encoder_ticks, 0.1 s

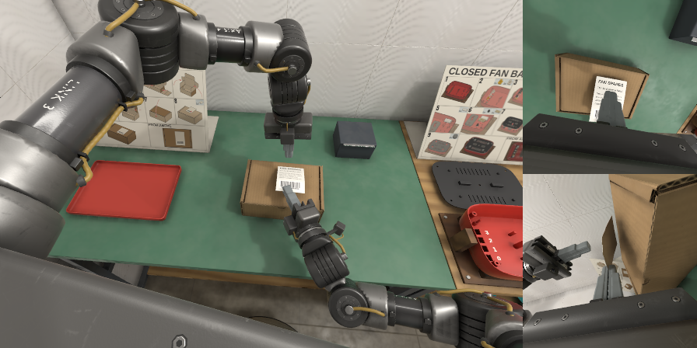R joints 32 19 -98 104 57 -25 -65, 483 37 125, 83 55 -8, -9 -1 -100, 0. L joints 94 7 -106 76 -70 8 -13, 577 55 171, 1 -10 -99, 12 -99 10, 0. Torso joints 858. Base. Head 14 54. Camera 121 18 694, 57 14 -81, 24 -97 0
2408,2264,929,3231,2698,1760,1306,0,3112,2130,842,2916,1253,2144,1905,0,858,0,0,2048,2207,2663

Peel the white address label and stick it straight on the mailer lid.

2412,2266,931,3227,2692,1760,1315,0,3112,2130,842,2916,1253,2144,1905,0,858,0,0,2048,2207,2662
